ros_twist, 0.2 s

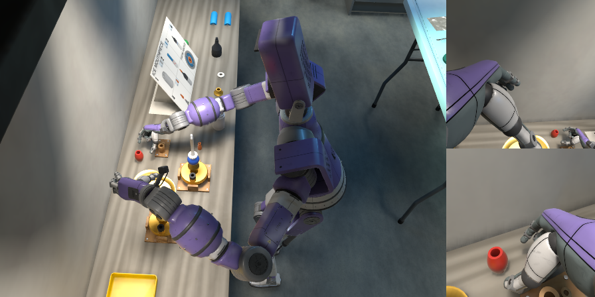R 614 -187 61, 36 43 -83, 77 -64 0, 44, tips 15 6 124, 15 87 125, 7 44 74, -10 40 66. L 517 231 475, 7 -76 -64, -100 -9 0, 96, tips 15 12 123, 21 -106 124, 4 -106 125, -13 -107 122. Base. Camera 239 878 1522, 2 -59 -81, -100 -5 2

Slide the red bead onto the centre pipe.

right_twist: {linear: {x: 0.032, y: 0.029, z: -0.025}, angular: {x: 0.00, y: 0.00, z: 0.00}}
right_gripper: {position: 0.040}
right_thumb: {thumb_x: 0.000, thumb_y: 0.023, thumb_z: 0.000}
right_index: {index_x: 0.000, index_y: -0.026, index_z: 0.000}
right_middle: {middle_x: 0.000, middle_y: 0.000, middle_z: 0.000}
right_ring: {ring_x: 0.000, ring_y: 0.000, ring_z: 0.000}
left_twist: {linear: {x: 0.000, y: 0.000, z: 0.000}, angular: {x: 0.00, y: 0.00, z: 0.00}}
left_gripper: {position: 0.096}
left_thumb: {thumb_x: 0.000, thumb_y: 0.000, thumb_z: 0.000}
left_index: {index_x: 0.000, index_y: 0.000, index_z: 0.000}
left_middle: {middle_x: 0.000, middle_y: 0.000, middle_z: 0.000}
left_ring: {ring_x: 0.000, ring_y: 0.000, ring_z: 0.000}
cmd_vel: {linear: {x: 0.000, y: 0.000}, angular: {z: 0.00}}
